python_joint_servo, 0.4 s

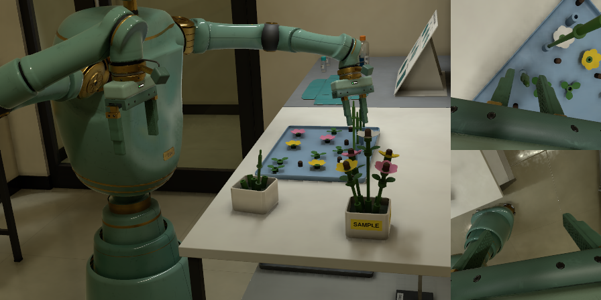R joints 162 87 -129 116 158 -141 85, 361 -441 1083, 0 0 -100, 0 -100 0, 110. L joints 86 52 -81 79 115 -82 -5, 604 314 904, 21 -27 -94, -79 -61 0, 36. Torso joints 284. Base. Camera 1047 -1427 1457, -42 84 -33, 90 42 -8
right.servo_j([2.819, 1.518, -2.244, 2.027, 2.761, -2.467, 1.489])
right.gripper.move(0.110)
left.servo_j([1.508, 0.916, -1.412, 1.378, 2.010, -1.423, -0.090])
left.gripper.move(0.036)
torso.move(0.284)
base.move(0.000, 0.000, 0.000)

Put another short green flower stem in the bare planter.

left.servo_j([1.501, 0.914, -1.411, 1.375, 2.003, -1.414, -0.095])
